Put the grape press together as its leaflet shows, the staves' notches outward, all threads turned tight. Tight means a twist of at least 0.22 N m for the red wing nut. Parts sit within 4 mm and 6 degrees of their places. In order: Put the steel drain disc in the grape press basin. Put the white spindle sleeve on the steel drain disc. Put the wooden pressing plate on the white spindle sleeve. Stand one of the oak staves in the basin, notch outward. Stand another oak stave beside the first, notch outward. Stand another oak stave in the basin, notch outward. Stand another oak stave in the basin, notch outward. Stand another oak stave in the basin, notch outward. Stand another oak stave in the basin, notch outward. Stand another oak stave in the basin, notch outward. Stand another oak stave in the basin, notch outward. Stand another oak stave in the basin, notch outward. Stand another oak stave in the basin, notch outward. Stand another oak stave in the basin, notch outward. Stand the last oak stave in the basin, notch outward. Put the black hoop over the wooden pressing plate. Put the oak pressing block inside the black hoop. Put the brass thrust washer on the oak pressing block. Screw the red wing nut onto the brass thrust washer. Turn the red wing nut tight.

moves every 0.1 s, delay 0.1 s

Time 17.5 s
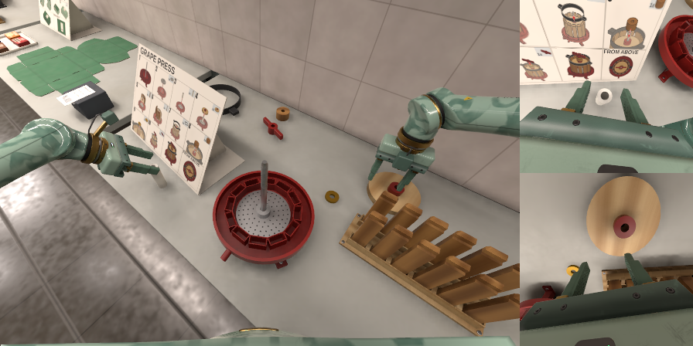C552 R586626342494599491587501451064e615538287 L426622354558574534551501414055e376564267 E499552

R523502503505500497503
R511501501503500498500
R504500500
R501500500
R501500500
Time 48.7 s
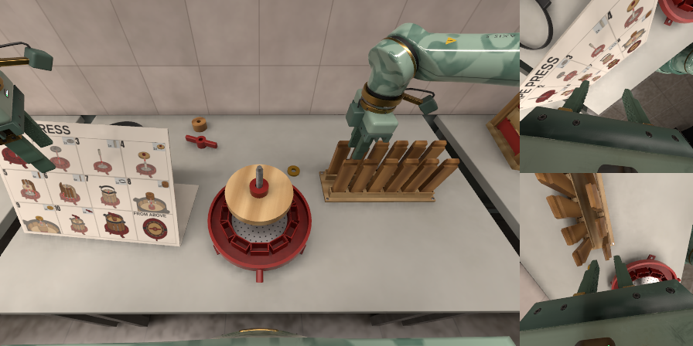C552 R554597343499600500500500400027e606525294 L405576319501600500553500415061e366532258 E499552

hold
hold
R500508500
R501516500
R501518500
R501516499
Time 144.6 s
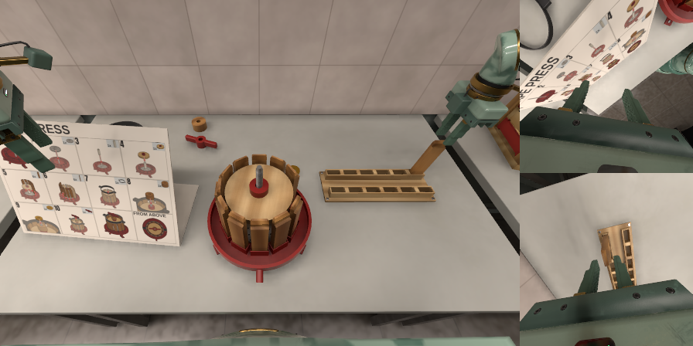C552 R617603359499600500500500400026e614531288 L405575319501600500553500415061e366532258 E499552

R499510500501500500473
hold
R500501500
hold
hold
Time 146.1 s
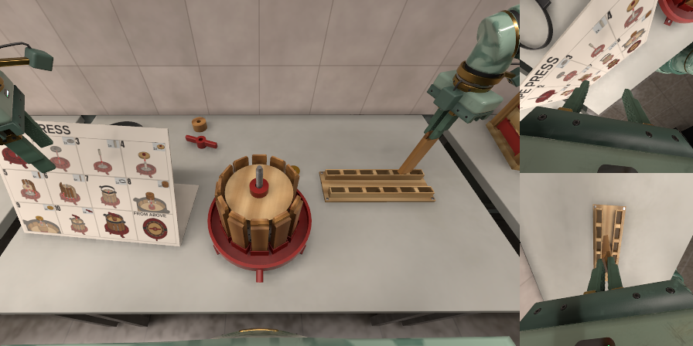C552 R597592351500600500533500406006e618522283 L405576319501600500553500415061e366532259 E499552

R441495473499471501500
R441495473500472501500
R441494473500472501500
R441494473499471500500
R442495473499471500500
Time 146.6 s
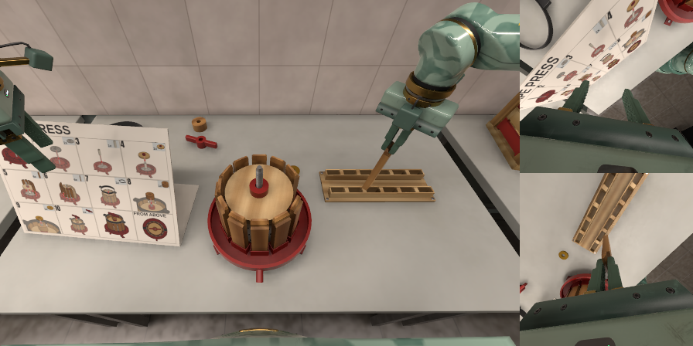C552 R566589336500600500576500435006e616518284 L405576319501600500553500415061e366532259 E499552

R441495473499471500500
R442495473499472501500
R443495474499473501500
R448495476500474501500
R458496481500479500500
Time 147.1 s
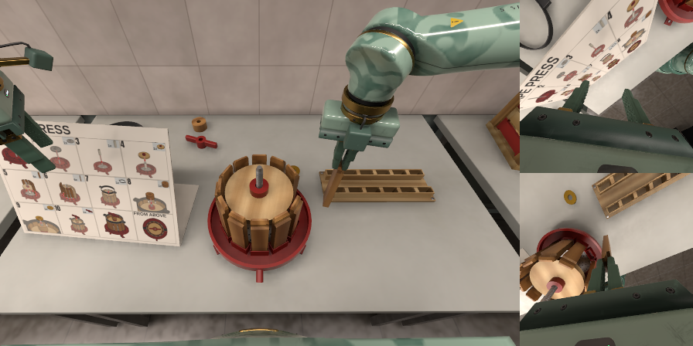C552 R535586322501600500598499481006e602513294 L405576319501600500553500415061e366532259 E499552

R468498486500485500500
R477502492499492501500
R483505497
R486505500
R488505500
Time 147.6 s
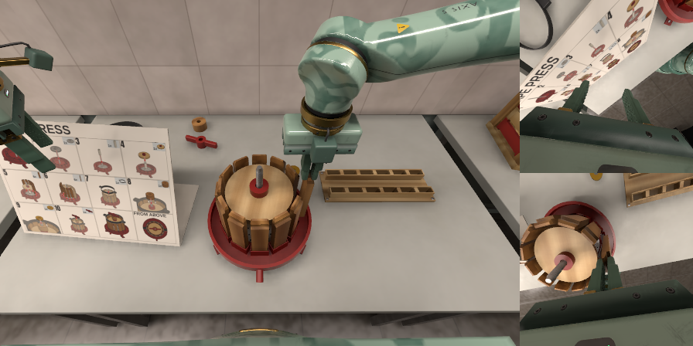C552 R521587317500600499600500500006e590512300 L405576319501600500553500415061e366532258 E499552

R493503500
hold
R500499500
hold
hold
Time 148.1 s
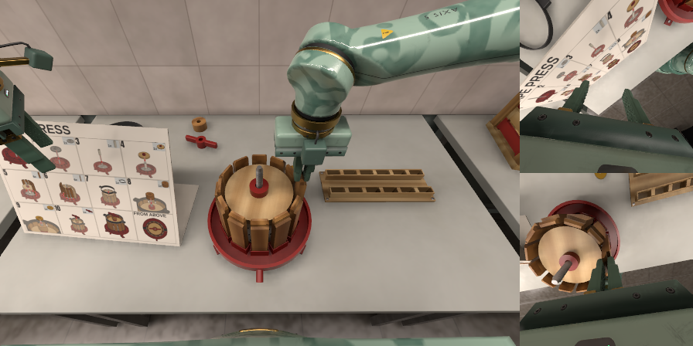C552 R519588317500600499600500500006e587513302 L405576319501600500553500415061e366532258 E499552

R500500499
R500500499
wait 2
R500501500
R500503500501500500500
R501505500
R501505499
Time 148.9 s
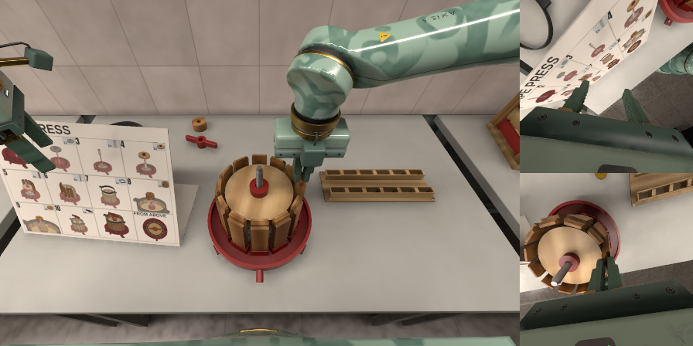C552 R518589317500600500600500500006e587514302 L405576319501600500553500415061e366532258 E499552

R501505499
R500505499
R500505500
R500506500
R500506500
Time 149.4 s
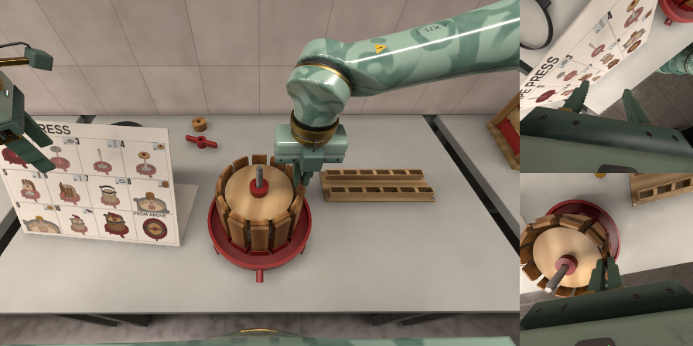C552 R519592317500600500600500500006e587515302 L405576319501600500553500415061e366532258 E499552

R500505500
R500505500
R500505499
R500505499e497501501
R500505500e497501501
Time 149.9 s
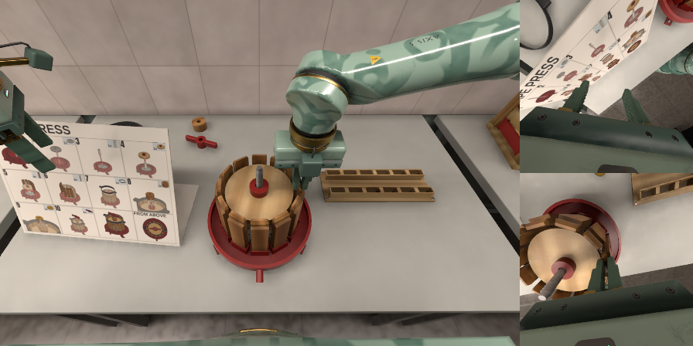C552 R519596317500600500600500500006e586517303 L405576319501600500553500415061e366532258 E499552

R500504500e498502501
hold
hold
hold
hold
R500501500500500500517 L500492500
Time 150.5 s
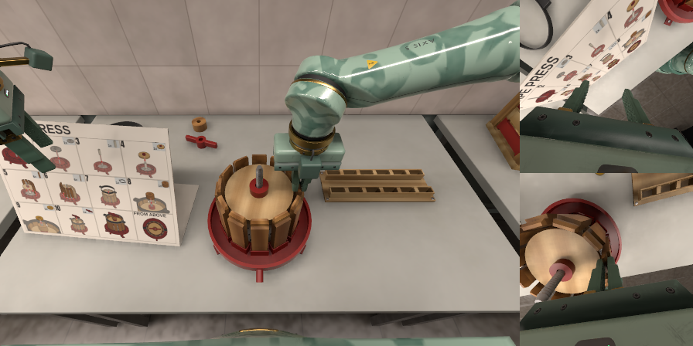C552 R519597317500600500600500500006e586518303 L405576319501600500553500415061e366532259 E499552

R500499500 L500484500
R500492499 L501481499
R502483499 L501484499
R510476497 L500490499
R520473494
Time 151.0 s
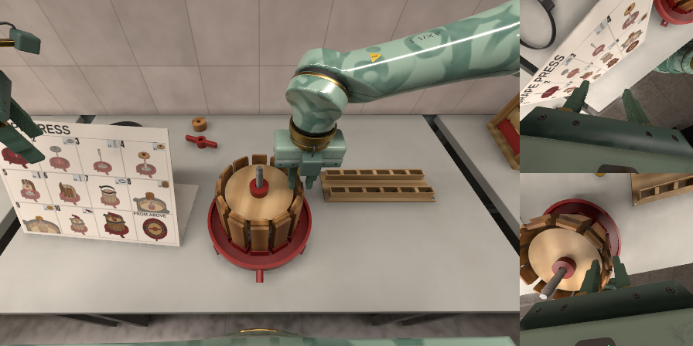C552 R519594317500600500600500500023e586516303 L405569319501600500553500415061e367529259 E499552

R530474492
R534478491 L501499500
R528484492
R519489495
R509494498
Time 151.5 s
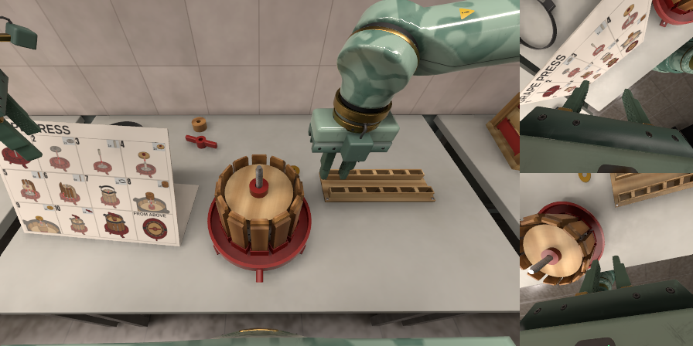C552 R533581314500600500600500500023e600509293 L405568319501600500553500415061e366529259 E499552

hold
hold
hold
B500501497
B500506489
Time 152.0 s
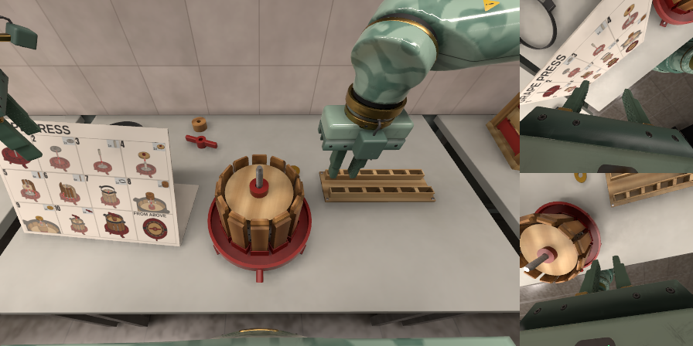C552 R535580313500600500600500500023e603508291 L405568319501600500553500415061e367529259 E499552

B500512477
B501518465
B501524455
B502530445
B502534436
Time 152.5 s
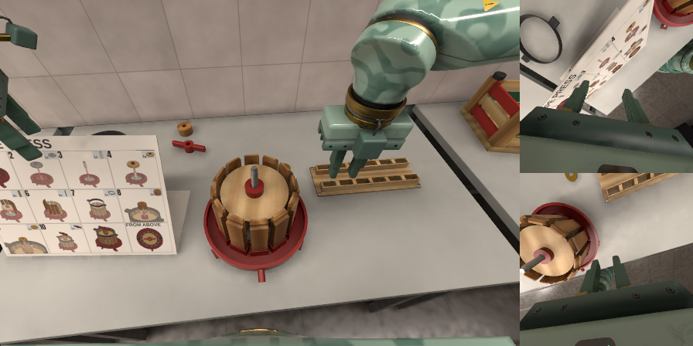C552 R535580313500600500600500500023e602508294 L405568319501600500553500415061e367529257 E499552

B503537429
B503539425
B503540423
R500500500 B503541422
B504541422
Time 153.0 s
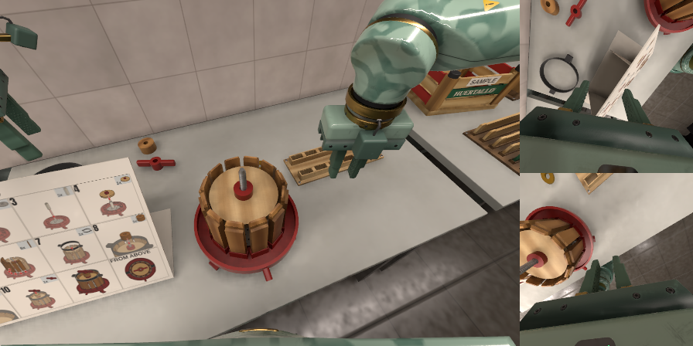C552 R535580313500600500600500500023e603508294 L405568319501600500553500415061e368529256 E499552

B503539426
L500500500 B503536431
B502532438
B502528447
B501523456
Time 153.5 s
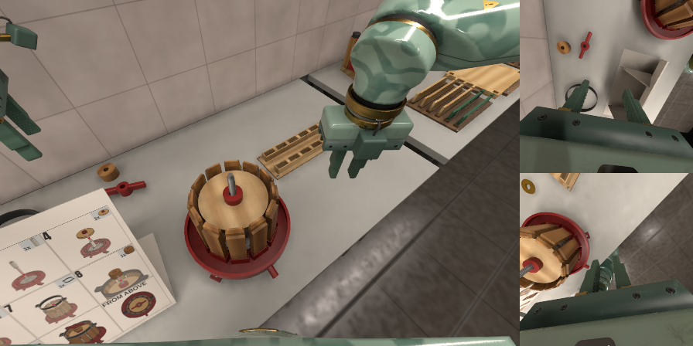C552 R535580313500600500600500500023e603508294 L405568319501600500553499415061e368529257 E499552

B500517468
B500511480
B500505492
hold
hold
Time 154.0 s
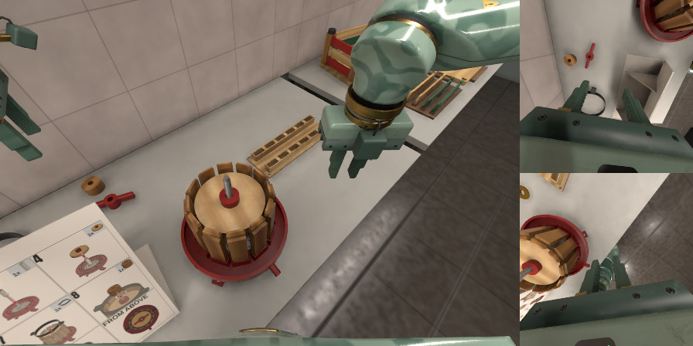C552 R535580313501600500600499500023e603508291 L405568319501600500553500415061e367529259 E499552

hold
hold
hold
E509500
E533500
E564500
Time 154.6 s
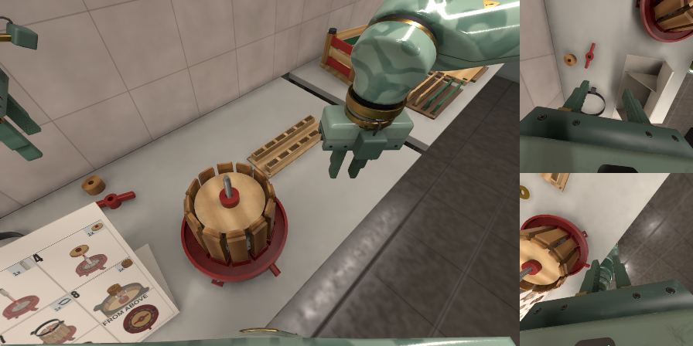C552 R536580313500600500600500499023e603508291 L406568319501600500552500415061e367529260 E500552

E587500
E590500
E571500
hold
hold
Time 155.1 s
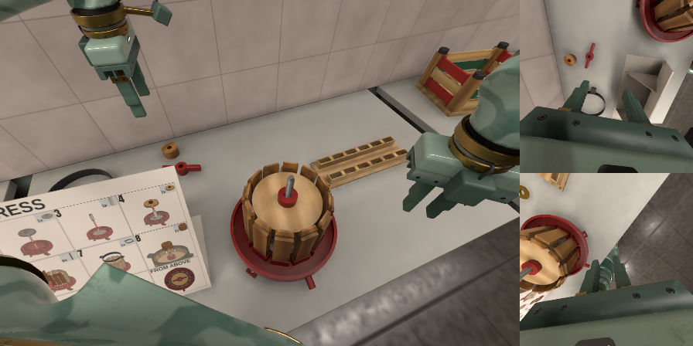C552 R564580293500600500592500462023e618508247 L446568348501600500516500401061e388529308 E522552

hold
hold
hold
hold
hold
R508500495500500500504 L494507500500495500500
